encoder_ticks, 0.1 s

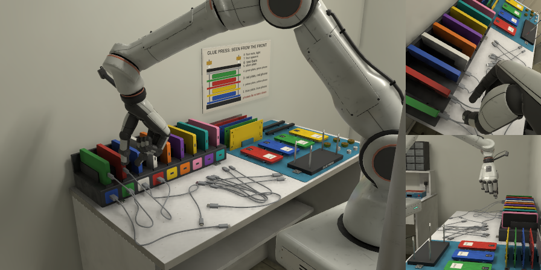R joints -34 31 84 -42 79 105, 629 312 146, 10 37 -92, 14 -92 -35, 9, tips 22 45 177, 22 88 178, 9 62 106, -14 57 94, -30 55 85. Torso joints 518. Base. Camera -317 684 572, 79 -51 -34, -55 -84 -2
1662,2401,3005,1569,2942,3248,9,22,45,177,22,88,178,9,62,106,-14,57,94,-30,55,85,518,0,0,2048

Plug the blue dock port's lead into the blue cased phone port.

1663,2402,3008,1566,2939,3253,10,22,44,177,21,89,178,9,61,106,-14,57,94,-30,55,85,518,0,0,2048
